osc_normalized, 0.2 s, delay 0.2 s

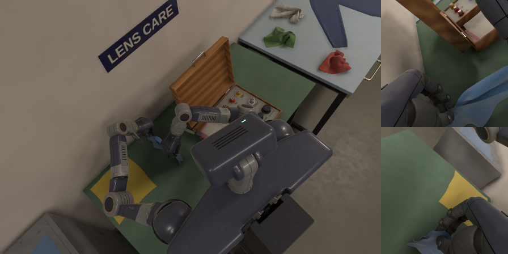R 400 37 125, 0 0 -100, -18 98 0, 0, tips 16 43 122, 23 56 124, 6 56 124, -10 43 56, -22 41 51. L 569 73 126, 0 0 -100, -22 98 0, 0, tips 16 -39 124, 23 -54 125, 7 -54 125, -10 -43 56, -22 -42 51. Base. Camera -81 170 1224, 43 -22 -87, -61 -78 -11

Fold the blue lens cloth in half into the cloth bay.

[-0.120, -0.055, 0.020, 0.000, 0.000, 0.000, 1.00, 0.000, 0.000, 0.000, 0.000, 0.000, 0.000, 0.000, 0.000, 0.000, 0.000, 0.000, 0.000, 0.000, 0.000, 0.000, -0.112, -0.060, 0.020, 0.000, 0.000, 0.000, 1.00, 0.000, 0.000, 0.000, 0.000, 0.000, 0.000, 0.000, 0.000, 0.000, 0.000, 0.000, 0.000, 0.000, 0.000, 0.000, 0.000, 0.000, 0.000]
